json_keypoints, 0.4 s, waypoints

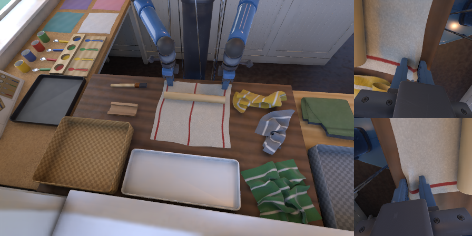R 256 -107 833, 0 0 -100, 100 -2 0, 24. L 257 173 833, 1 0 -100, -100 0 -1, 23. Base. Camera 858 51 1540, -47 -12 -87, -13 99 -6
{"right": {"points": [257.0, -106.6, 953.1, 234.3, -106.4, 833.2, 278.6, -107.2, 833.0]}, "left": {"points": [256.2, 173.3, 953.0, 235.5, 173.0, 832.8, 278.6, 173.1, 833.1]}, "base": [0.0, 0.0, 0.000]}

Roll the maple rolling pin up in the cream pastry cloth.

{"right": {"points": [261.4, -107.3, 950.8, 241.8, -107.0, 831.0, 278.9, -107.7, 830.7]}, "left": {"points": [259.8, 174.1, 950.2, 241.3, 173.7, 830.3, 278.2, 173.9, 830.2]}, "base": [-0.1, 0.0, 0.000]}
